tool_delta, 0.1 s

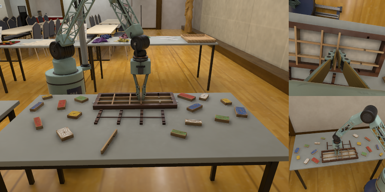R -24 545 1210, 0 100 0, 100 0 2, 7. Base. Camera 585, 0 41 91, 100 0 0

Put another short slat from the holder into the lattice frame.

R501500505500500500493 B500500500
